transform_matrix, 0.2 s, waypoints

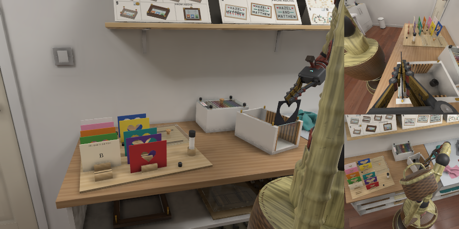R 370 -309 236, 4 79 -61, 100 -4 1, 2. Base. Camera -204 584 487, 83 -46 -32, -48 -87 0
matrix: 0.017 0.999 0.040 0.370 0.613 -0.042 0.789 -0.309 0.790 0.011 -0.613 0.236; gripper: 0.002
base: 0.000 0.000 0.000

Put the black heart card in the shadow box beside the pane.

matrix: 0.018 0.999 0.039 0.370 0.640 -0.041 0.767 -0.304 0.768 0.011 -0.640 0.216; gripper: 0.000
